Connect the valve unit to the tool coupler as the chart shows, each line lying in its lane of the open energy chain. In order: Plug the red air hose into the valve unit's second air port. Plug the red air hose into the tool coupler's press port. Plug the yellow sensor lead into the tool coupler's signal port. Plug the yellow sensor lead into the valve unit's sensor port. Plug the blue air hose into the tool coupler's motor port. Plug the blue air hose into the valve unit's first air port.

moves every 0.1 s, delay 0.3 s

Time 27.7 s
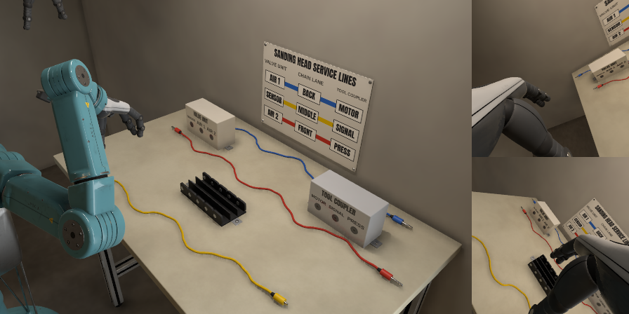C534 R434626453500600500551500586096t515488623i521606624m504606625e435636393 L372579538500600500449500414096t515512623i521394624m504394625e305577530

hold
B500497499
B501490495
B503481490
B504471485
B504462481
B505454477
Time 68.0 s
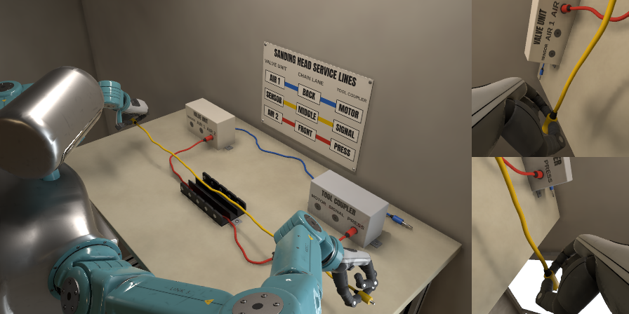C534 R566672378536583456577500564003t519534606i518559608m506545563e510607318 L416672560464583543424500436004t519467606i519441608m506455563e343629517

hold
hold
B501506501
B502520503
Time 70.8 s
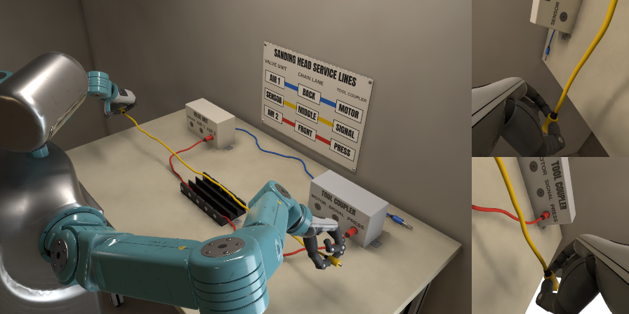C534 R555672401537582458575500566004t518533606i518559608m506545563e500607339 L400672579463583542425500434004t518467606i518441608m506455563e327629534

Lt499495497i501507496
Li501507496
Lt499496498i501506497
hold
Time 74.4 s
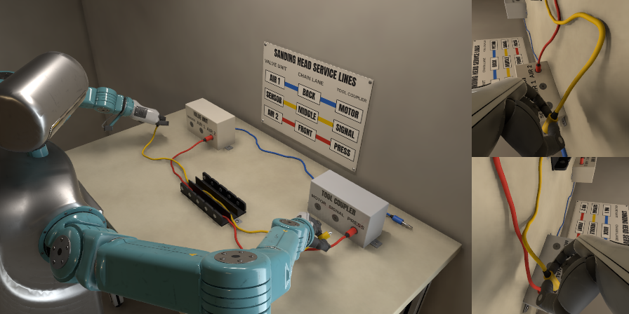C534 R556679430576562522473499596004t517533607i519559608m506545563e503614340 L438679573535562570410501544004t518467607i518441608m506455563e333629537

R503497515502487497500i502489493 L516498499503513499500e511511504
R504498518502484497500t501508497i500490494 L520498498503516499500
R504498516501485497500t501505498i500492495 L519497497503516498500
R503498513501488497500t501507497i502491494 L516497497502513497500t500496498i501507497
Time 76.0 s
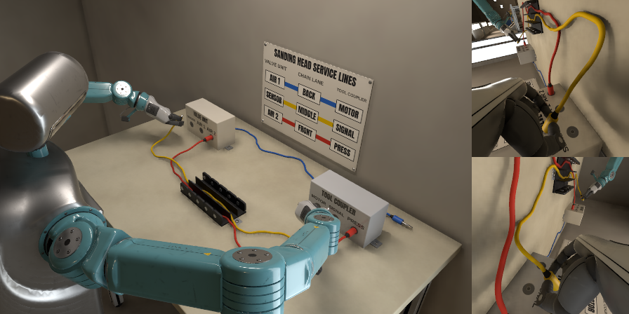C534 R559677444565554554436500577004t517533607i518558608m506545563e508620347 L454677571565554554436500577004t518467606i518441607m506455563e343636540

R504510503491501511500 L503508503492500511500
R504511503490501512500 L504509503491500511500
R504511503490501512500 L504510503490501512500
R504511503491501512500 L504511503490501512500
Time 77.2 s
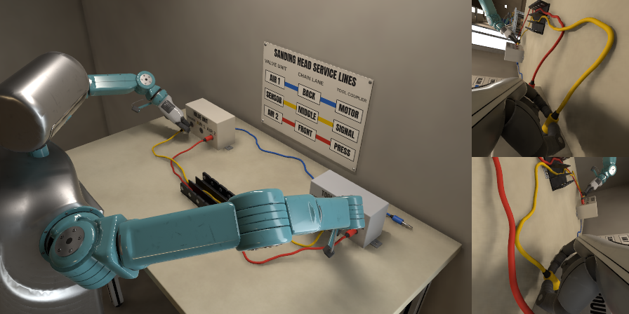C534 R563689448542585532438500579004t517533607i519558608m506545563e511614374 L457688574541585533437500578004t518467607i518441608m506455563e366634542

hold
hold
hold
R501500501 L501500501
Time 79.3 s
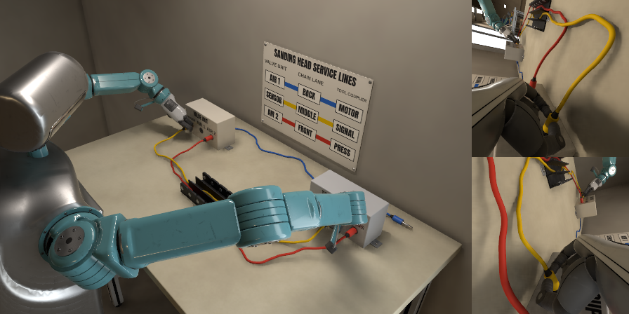C534 R564687449541585532438500579003t518534606i519558608m506545563e512615377 L460687576541585533437500578004t519467607i519441608m506455563e369634542

R505497502 L504497505
R507497503 L505497506
R508496504 L506497507
R509496505 L507498508
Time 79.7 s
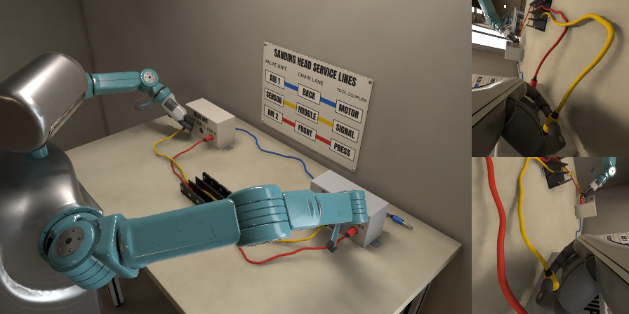C534 R564687449541585532438500578003t518534606i518558608m506545563e512615377 L460687576541585533438500578004t519467607i519442608m506455563e370633542

R511497506 L508499509
R511498506 L508499508
R510497506 L508499508t500480488
R511497506t500519489i504481487 L508499508
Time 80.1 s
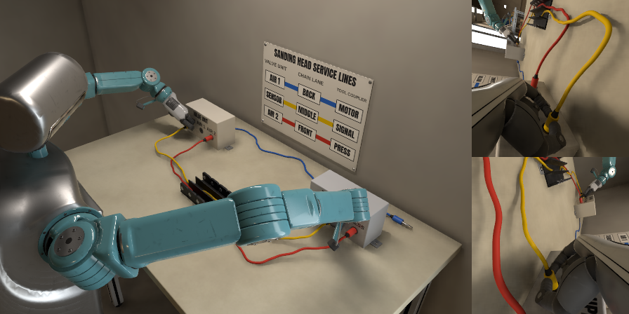C534 R565687450541585532438500578003t519534606i518558608m506545563e512617380 L461686577541585533438500578003t520467607i519441608m506455563e373634541

hold
hold
R509498505
hold
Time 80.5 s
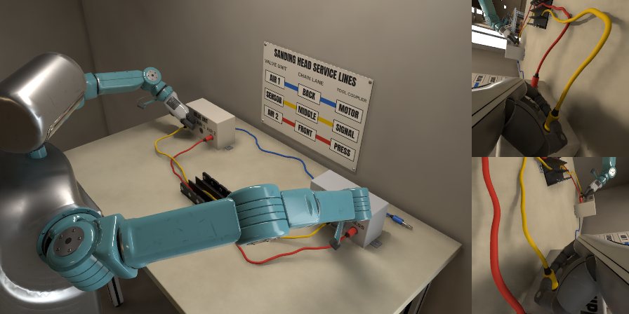C534 R566687451541585532438500578003t521534605i519558608m506545563e512618381 L462686578541585533438500578003t522467606i519441608m506455563e375634541

hold
R506498502 L504499505
R502498499 L500500502
R500498497 L498500500
R498498496 L497500499
R498498497 L497500499
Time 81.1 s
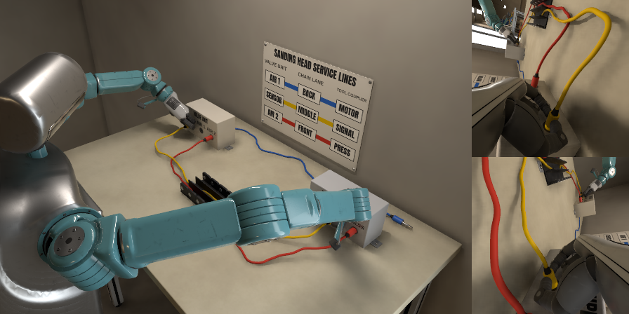C534 R566687451542585533438500578003t521534605i519559609m506545563e512616379 L462686578541585533438500578003t522466606i519441608m506455563e373634541

Lt499482489i503519487
L498499499
Lt500480488i504520486
hold
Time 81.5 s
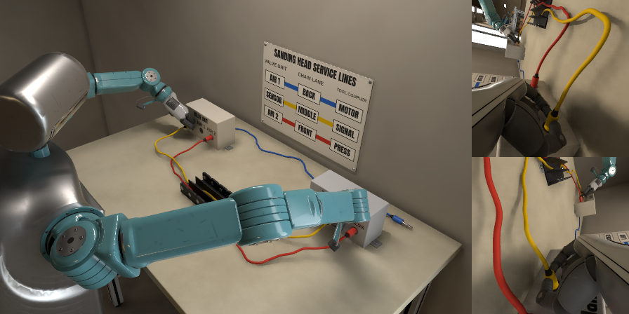C534 R566687450542585532438500579003t518534606i519559609m506545563e512615378 L461686577541585534437500578003t520466606i519441609m506455563e371634542

R499499499 L499499499
Rt503519489i504480485
hold
hold
Rt501512494i502487492 Lt501488493i503513492
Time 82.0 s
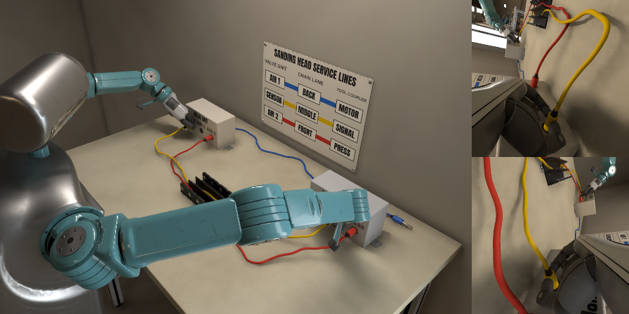C534 R566687450542585532439500579003t518534606i519559609m506545563e512615378 L461686577541585534437500578003t520466607i518441609m506455563e371634542

Rt500502499i501497499 Lt500498499i500503499
Rt500499500i501501500 Lt500501500i499499500
Rt500498500i501501500 Lt499502500i498498500
Rt500498500i500502499 L500500500t500502501i499497500
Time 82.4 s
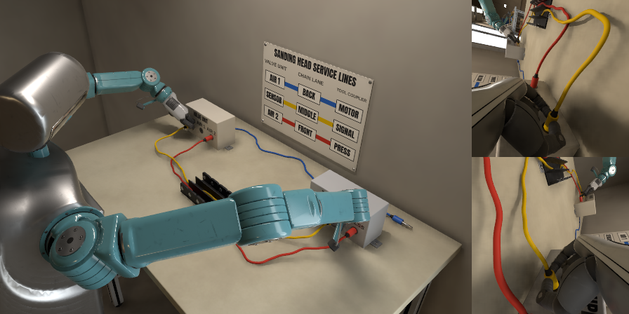C534 R565687450542585532438500579003t518534606i518559609m506545563e512615378 L461686577541585534437500578003t520466607i520441609m506455563e371634542

R500500500t500497501i500502499 Lt500503501i500497499
Rt499493500i499508498m500499503 Lt499507500i499492499m500501503
Rt499493501m500499507 Lt498507500i499494499m500501507
Rt499496500i499505499m500498507 Lt498503499m500502507
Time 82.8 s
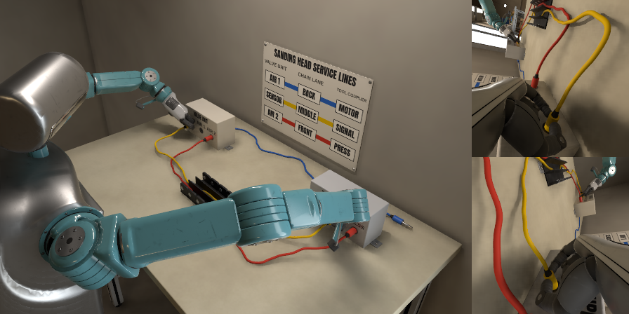C534 R565686450542585532439500579006t518532606i519561609m506545563e512615378 L461686577541585534437500578007t520469607i518439609m506455563e371634542

Ri499501500m500499507 Li500499499m500501507
Rt500501499m500500505 Lm500500505
Rm500501504
R499496499501500499500 L498496499
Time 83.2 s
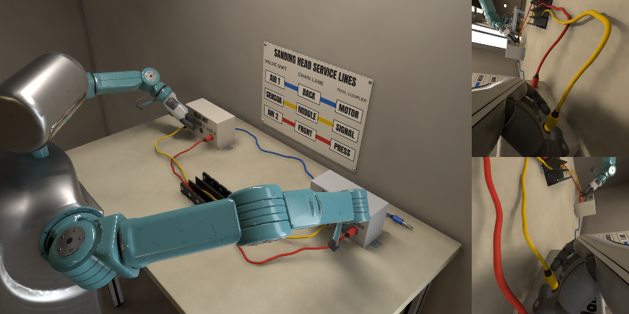C534 R565687450542585532439500579016t517525607i518568608m506543569e512615378 L461686577541585534437500578015t518475607i517432608m506457570e371634542

R496486496502501498500 L495486497
R493478492503503496500 L492479495500499500500m500500501
R491479489503508495500 L489479494500497500500
R490484487502513496500 L488483494500495500500
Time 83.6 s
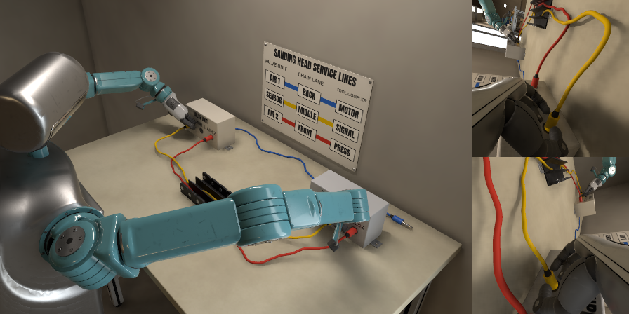C534 R565685450543584533439500579015t517526606i517568608m506543574e511613375 L460685577541585534437500578015t517474607i517432608m506457574e370633542

R490488486502517496500 L487486495499493500500
R490489485502519496500 L486487496499492500500
R490490483502519497500 L486488497499492501500
R491492481501519499500 L486490498497491501500
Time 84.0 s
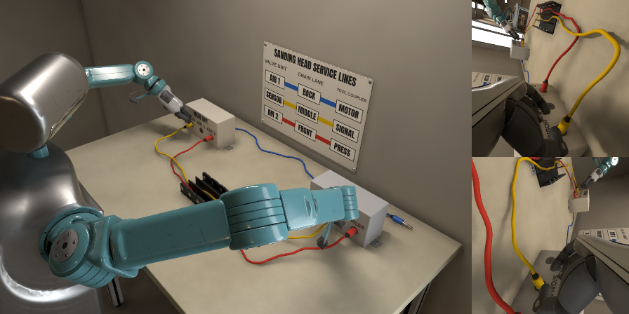C534 R562677445552580529450501587015t517526606i517568608m506544574e507603364 L456677575539585536433500574014t517474607i517432608m506457574e361628542

R491494480501519501500 L487493501496489502500e487490498
R492495479501520502500 L488495503495488503500
R493496477501520504500 L489496505493487503500
R493498476500519505500 L488498506492486503500
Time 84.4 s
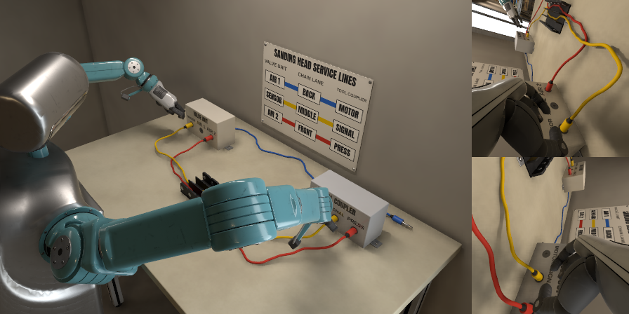C534 R558674437561578515476499597015t517526606i517568608m506544574e501595357 L450673574534586538424501565014t517474607i517432608m506457574e354625541

R493498476500519505500 L489498507492486504500
R493498475500519505500 L489498507493486504500
R493498475501519505500 L489498507493485503500
R494498476501519505500 L488498508493485503500
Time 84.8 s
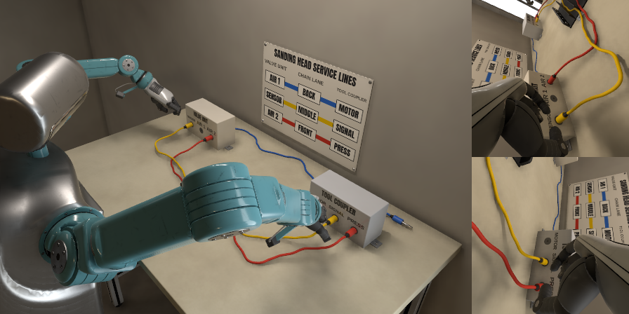C534 R555672426559581499505498600015t517526606i517568608m506544574e495587356 L444671576522591535413503549014t517474607i517432608m506457574e351623541

R494498476500519505500e489489498 L488498508492486504500
R494498476500519504500e490492494 L489499508492485504500
R493499476500518504500e491495493 L489501508493484503500
R494498479500516503500e493496493 L490503509493483501500e496495498
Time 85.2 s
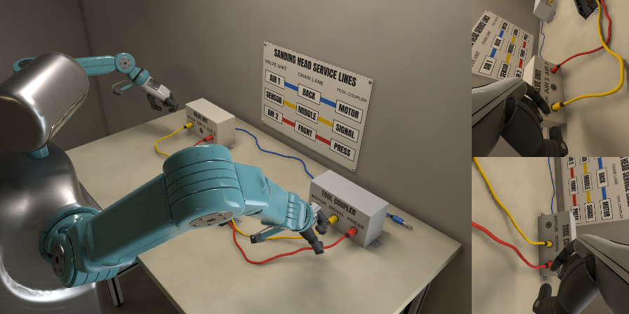C534 R552671415551585485532497595015t517526606i517568608m506544574e490581356 L439671579511595528404503529014t517474607i517432608m506457574e349621540

R495498484500513502500e496500491 L490505510494482500500
R496499487500511501500e498502490 L492507511495481500500
R496500489500509501500e499503491 L493510511495481499500e496505500
R497499491500508500500e499503492 L493510512495481498500e496506500
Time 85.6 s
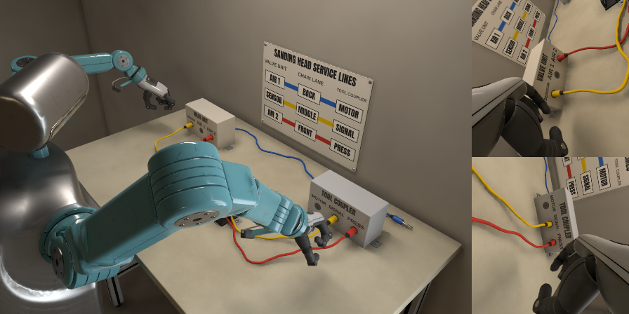C534 R549671406541587474555499584015t517526606i517568608m506544574e487580351 L434672582502598519400502505014t517474607i517432608m506457574e348619540

R496499492500507500500e499503492 L492510511495481499500e496504500
R497499491500507500500e499504492 L493509511496481499500e498503500
R497498491500507500500e499504492 L493510511496481499500e498505500
R497499491499507500500e500504492 L493511511496481499500e499505501
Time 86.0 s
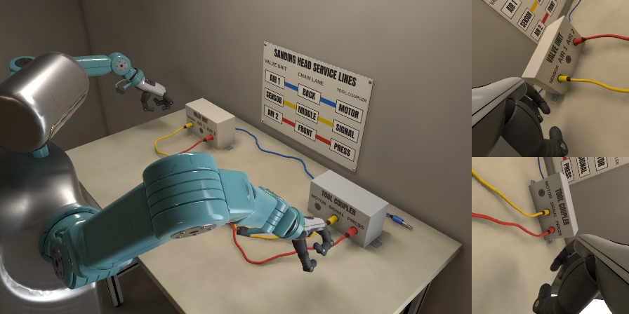C534 R547671401537588469565499576015t517526606i517568608m506544574e487582348 L431676586500599512403502477014t517474607i517432608m506457574e347621540

R497499492499507500500e500504493 L493510511495481498500
R497499492500506500500e500504493 L494509510496482498500
R497499494500505500500e500505492 L494507509497486499500
R498500496500504500500e501505494 L496504506498491500500
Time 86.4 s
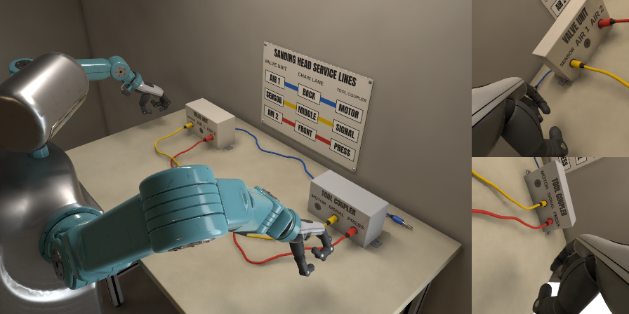C534 R546670397534588465572500569015t517526606i517568608m506544574e486584344 L428680591499600505413501451014t517474607i517432608m506457574e346623540

R500501498
L500501501500499500500
hold
hold
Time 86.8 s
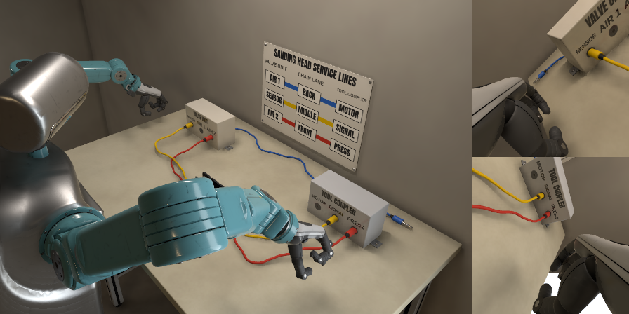C534 R545670395531588463577499564015t517526606i517568608m506544574e487585342 L426682594500600500423500436014t517474607i517432608m506457574e347623540

R500500500
R499496500e501503493 L501495499e498507500
R499488500e503505485 L500487499e496509499
R499479499e503502482 L498478499e496505498
R499473499e501497483 L498472500e498500497
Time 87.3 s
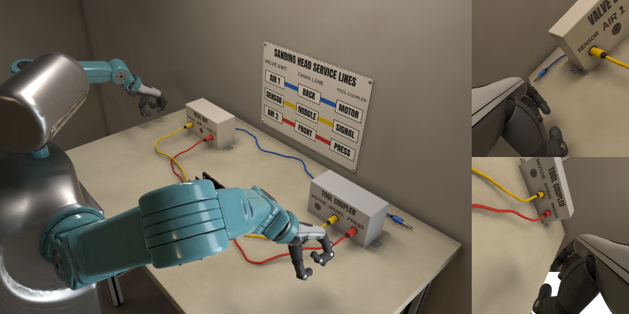C534 R545670394531588463577500564015t517526606i517568608m506544574e487586341 L426682594500600500423500436014t517474607i517432608m506457574e347624540

R500476499e501494488 L500476500500500499500e501496497
R500480500500500500500e502491493 L501481500e502493497
R500480500e501488495 L501480500e503491496
R500479500e501487496 L500479500e504491496
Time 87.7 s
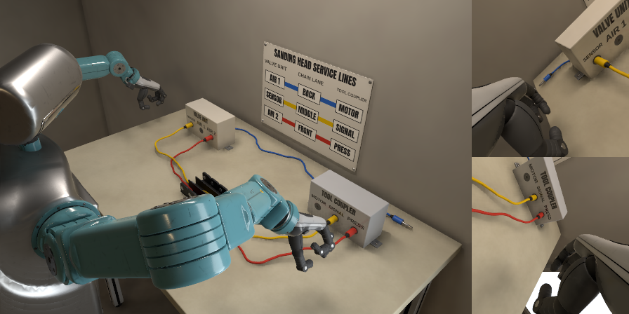C534 R544660394531588463577499564015t517526606i517568608m506544574e487585334 L425672593500600500423500436014t517474607i517432608m506457574e346624539

R501481501e502487497 L501481500e505493496
R501483501e502488498 L501484501e506495495
R501489501e503489499 L501490501500500501500e507499495
Re503496500 L500497500e506505497
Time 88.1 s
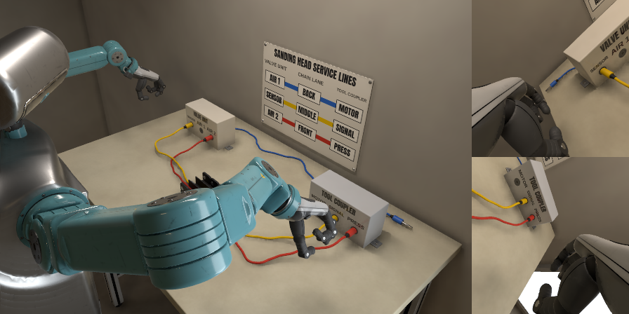C534 R544652394531588463577499564015t517526606i517568608m506544574e488580333 L425664593501600500423501436014t517474607i517432608m506457574e347621537

Le503506499
hold
R500499500500500500500
hold
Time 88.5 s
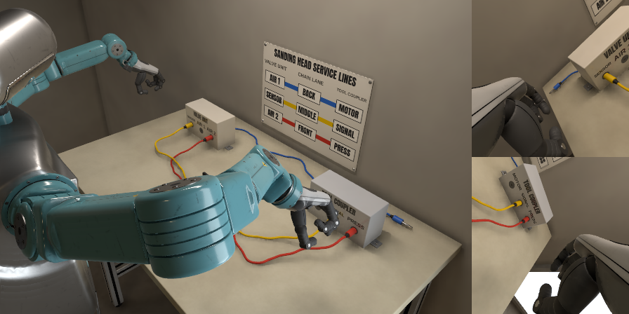C534 R545648394531588463577500564015t517526606i517568608m506544574e489577332 L426661593500600500423500436014t517474607i517432608m506457574e349622536

hold
R501499499
R504498496501501500500
R507496490501503500500
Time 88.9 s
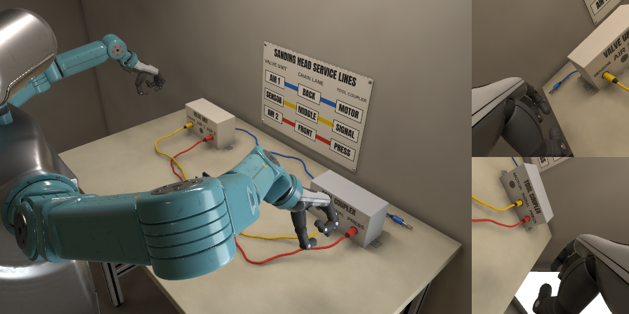C534 R545648394531588463577500564015t517526606i517568608m506544574e489577332 L426661594500600500423500436014t517474607i517432608m506457574e349622536

R511495484502505500500
R515494478503507501500
R518494472504509501500
R520496468505510502500
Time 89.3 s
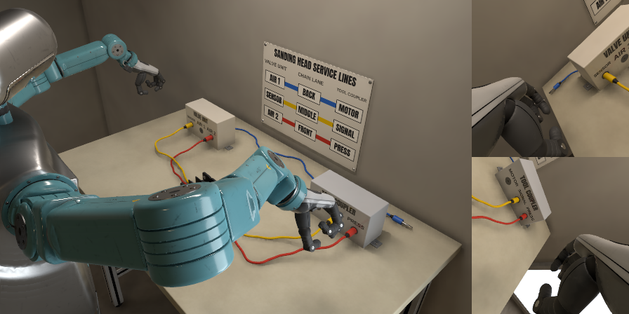C534 R547647391529588464579499561015t517526606i517568608m506544574e488579330 L426661594500600500423500436014t517474607i517432608m506457574e349622536

R520499465506511503500e493523478
R519503464508511504500e494528479
R517508466509510506500e495531481
R515514470510508507500e497534485
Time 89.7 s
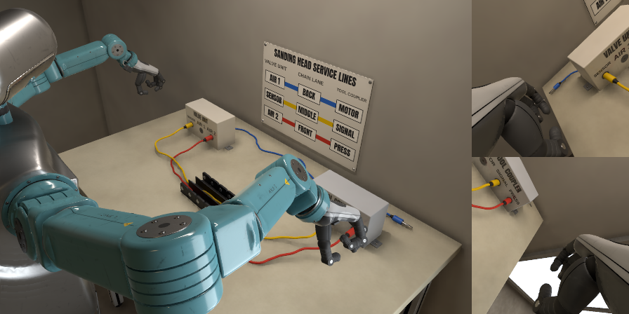C534 R555645378522592467587497549015t517526606i517568608m506544574e485586321 L426661594500600500423500436014t517474607i517432608m506457574e349622536

R513520477510506508500e500538490
R512525486511504509500e502539495
R511527497512501510500e507540502 Le500502500
R510528510512498509500e511539509
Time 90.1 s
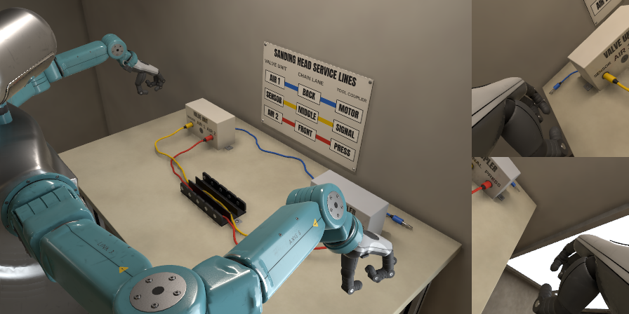C534 R561651366508597479593500538015t517526606i517568608m506544574e484600315 L426661593500600500423500436014t517474607i517432608m506457574e349622536

R508527522511495509500e514536516
R507525531511493508500e516532521
R508519540510491507500e518527527
R507513547509489506500e519521531
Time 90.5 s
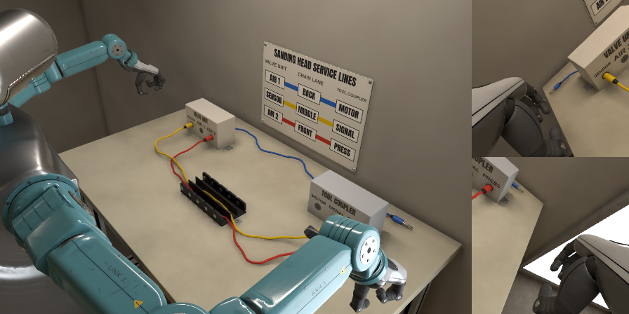C534 R565663370494600496591507540015t517526606i517568608m506544574e488617318 L426660593500600500423500436014t517474607i517432608m506457574e349622536

R505505552508488504500e519514533
R504499553507487502500e518508534
R503494551506487500500e517504534
R502490548505488499500e515499532
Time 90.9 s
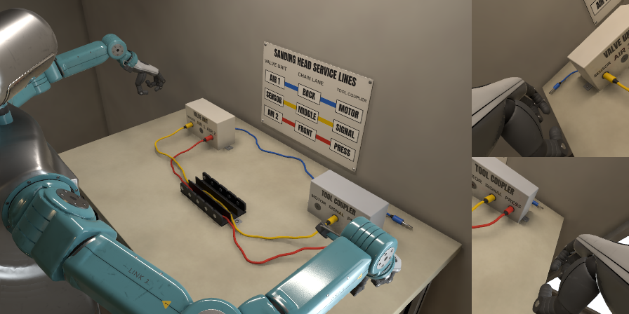C534 R567669389485598508583509555015t517526606i517568608m506544574e496626331 L426661594500600500423500436014t517474607i517432608m506457574e349622536

R501488544504489499500e513495530
R501486538503490498500e511493527
R500486532502491498500e508493523
R500487525502493498500e506493518
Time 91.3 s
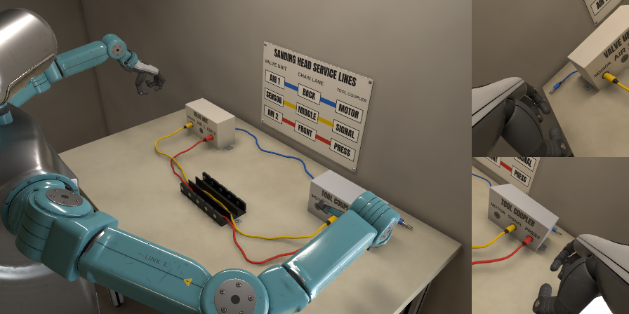C534 R568665410483598512572504570015t517526606i517568608m506544574e502626345 L426661594500600500423500436014t517474607i517432608m506457574e349622536

R500490518501495498500e504494512
R500493511501497498500
R500496506
R500499502500499500500
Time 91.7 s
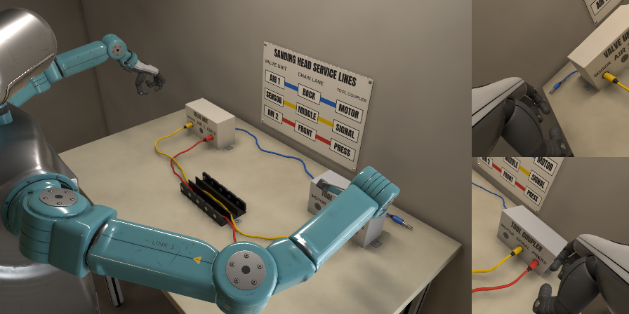C534 R568660421484598512564501577015t517526606i517568608m506544574e505623353 L426661594500600500423500436014t517474607i517432608m506457574e349622536

hold
hold
hold
B505500500
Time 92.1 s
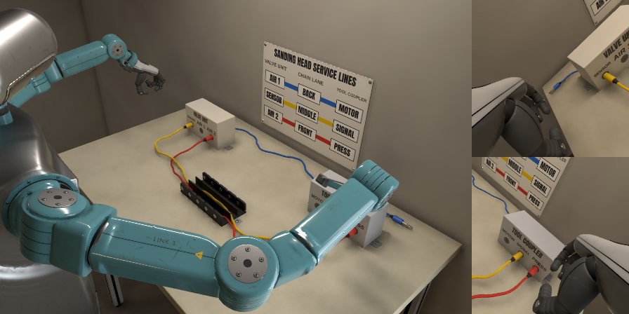C534 R568659422485598512562500578015t517526606i517568608m506544574e505623354 L426661594500600500423500436014t517474607i517432608m506457574e349622536

B516498500
B531497500
B544496500
B553495500
L501501501 B557494500
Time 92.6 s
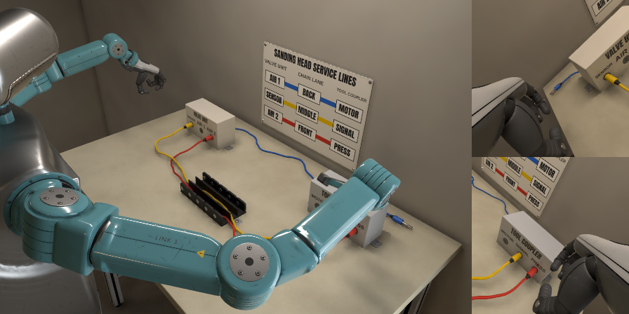C534 R571658424485598513562500578015t517526606i517568608m506544574e511623358 L429660596500600500423501436014t517474607i517432608m506457574e355622540

B555494500
B547495499
B536497499
B522498500
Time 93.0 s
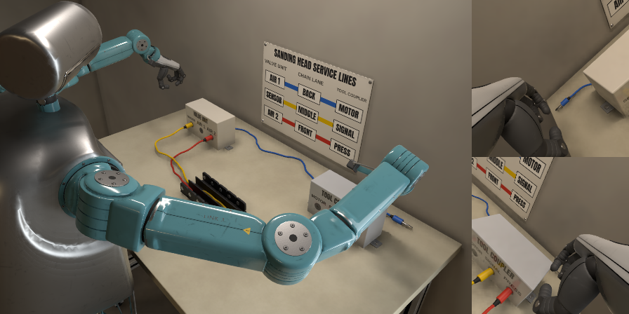C534 R591659438485598512563500578015t517526606i517568608m506544574e531623371 L449661609500600500423500436014t517474607i517432608m506457574e375622553

hold
hold
hold
hold
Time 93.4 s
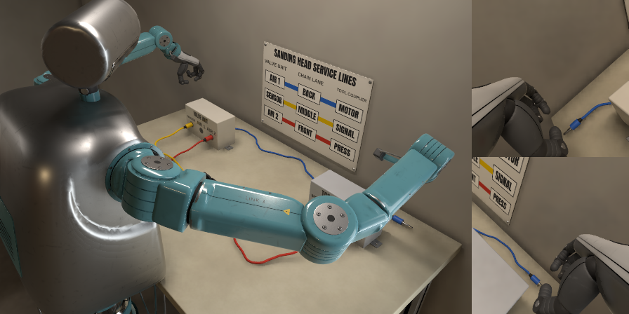C534 R603659446484598512563500578015t517526606i517568608m506544574e540623377 L461661617500600500423500436014t517474607i517432608m506457574e384622560

hold
hold
hold
Rt499496500i499504499
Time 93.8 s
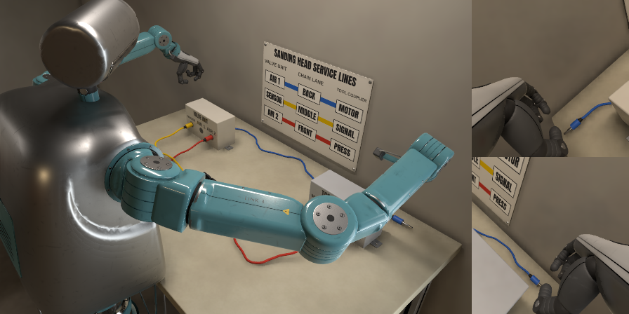C534 R602659445484598512563500578015t517526606i517568608m506544574e539623377 L460661617500600500423500436014t517474607i517432608m506457574e384622559

Rt498490501i499509500
Rt497487506i498514506
Rt498485513i498517515
Rt499484516i499518516
